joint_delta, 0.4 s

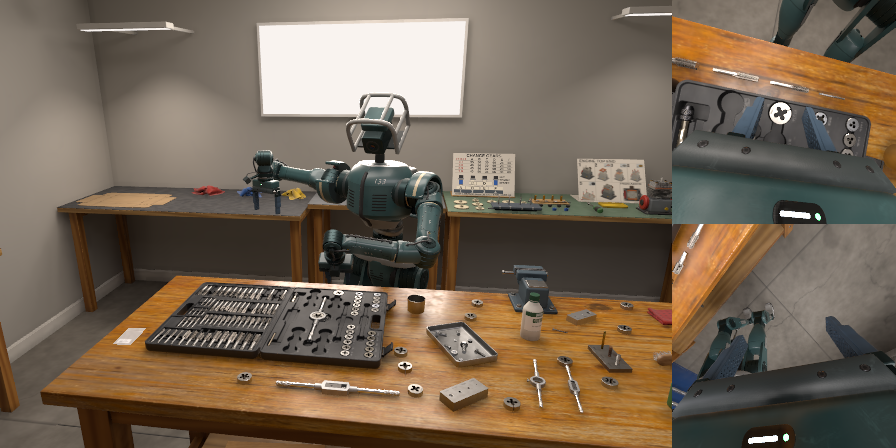R joints 136 88 -111 126 107 -109 41, 301 -368 241, 0 1 -100, 0 -100 -1, 110. L joints 64 27 -66 88 98 -103 88, 404 74 77, -46 -25 -85, -47 88 0, 54. Torso joints 453. Base. Camera 1649 1013 756, -76 -58 -29, -60 80 -1

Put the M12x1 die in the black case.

R501499501501501500502500 L501501502501501498500500 B499501500
